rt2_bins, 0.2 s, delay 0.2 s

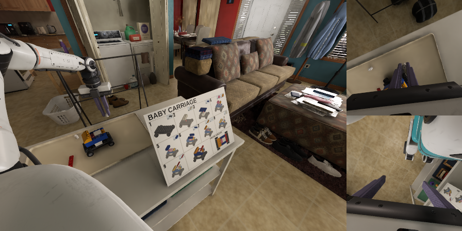R 242 -185 285, 0 0 -100, 0 100 0, 128. L 379 669 117, 1 0 -100, 80 -60 1, 14. Base. Head 35 38. Camera 141 50 530, 65 45 -62, 57 -82 0

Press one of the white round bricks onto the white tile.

0 128 128 128 128 128 128 0 106 111 128 128 127 153 255 128 128 128 128 128
